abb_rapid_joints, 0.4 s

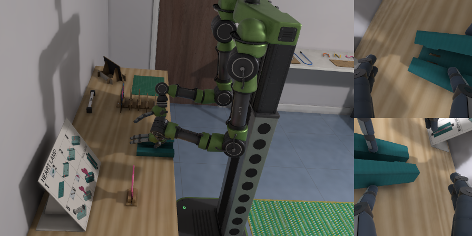R joints 2 -15 112 28 -102 -14, 432 -109 94, 56 52 -65, 79 -9 61, 126, tips 0 -76 145, 12 74 147, -12 74 147. L joints -16 -12 108 34 -93 18, 441 14 84, 56 -45 -70, -83 -32 -46, 126, tips 0 75 145, 12 -74 147, -12 -74 147. Torso joints 705. Base. Camera 443 1379 1098, -10 -85 -53, -99 5 10
T_ROB_R: MoveAbsJ [2.3,-15.1,112.4,27.6,-102.0,-13.6], vmax, fine, tool0;
T_ROB_R: g_MoveTo 126.1;
T_ROB_R: Set_thumb [0.0,-75.6,145.0];
T_ROB_R: Set_index [11.5,74.5,146.8];
T_ROB_R: Set_middle [-11.5,73.8,147.1];
T_ROB_L: MoveAbsJ [-16.0,-11.5,107.9,33.7,-92.6,17.7], vmax, fine, tool0;
T_ROB_L: g_MoveTo 126.1;
T_ROB_L: Set_thumb [0.0,75.0,145.2];
T_ROB_L: Set_index [11.5,-73.9,147.0];
T_ROB_L: Set_middle [-11.5,-73.6,146.9];
Set_torso [704.8];
Set_base [0.0,0.0,0.0];

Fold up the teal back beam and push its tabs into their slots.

T_ROB_R: MoveAbsJ [13.7,-14.0,113.8,34.6,-109.7,-20.6], vmax, fine, tool0;
T_ROB_R: Set_thumb [0.0,-75.4,145.1];
T_ROB_R: Set_index [11.5,74.4,146.9];
T_ROB_R: Set_middle [-11.5,73.7,147.2];
T_ROB_L: MoveAbsJ [-17.4,-12.6,107.2,31.9,-89.6,17.2], vmax, fine, tool0;
T_ROB_L: Set_thumb [0.0,93.6,134.7];
T_ROB_L: Set_index [11.5,-73.8,147.0];
T_ROB_L: Set_middle [-11.5,-74.5,147.0];
Set_torso [703.9];
Set_base [0.0,0.1,0.0];
